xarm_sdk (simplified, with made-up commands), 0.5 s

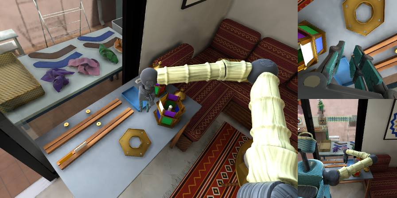R 650 -322 208, -1 -1 -100, 61 79 -1, 23. Base. Camera 278 83 948, 42 -48 -77, -63 -76 13
arm.set_servo_cartesian([649.9, -321.8, 208.4, -179.5, -0.1, 142.2])
arm.set_gripper_position(175)
base.move(0.0, 0.0, 0.0)

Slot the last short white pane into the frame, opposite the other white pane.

arm.set_servo_cartesian([671.8, -206.8, 175.6, -179.5, 0.2, 128.7])
arm.set_gripper_position(197)
